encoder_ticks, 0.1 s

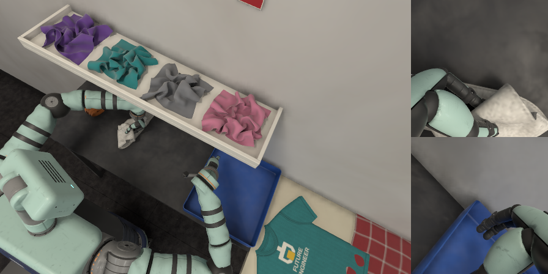R joints 46 81 -2 120 95 -99 72, 556 -338 907, 9 1 -100, 100 0 9, 68, tips 12 -1 105, 18 79 105, 3 79 105. L joints 118 35 -93 67 149 -114 56, 555 70 836, -63 45 -63, -52 37 77, 7, tips 11 -23 105, 18 -43 106, 4 -43 106. Torso joints 100. Base. Camera 238 -366 1776, 45 11 -89, 45 -88 12
2566,2968,2026,3410,3133,926,2871,68,12,-1,105,18,79,105,3,79,105,3392,2445,990,2809,3747,754,2687,7,11,-23,105,18,-43,106,4,-43,106,100,0,0,2048

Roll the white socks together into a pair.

2566,2968,2026,3410,3132,926,2870,68,12,-1,105,18,80,105,3,80,105,3390,2452,995,2819,3728,777,2695,0,13,-32,104,18,-45,106,4,-45,105,99,0,0,2048
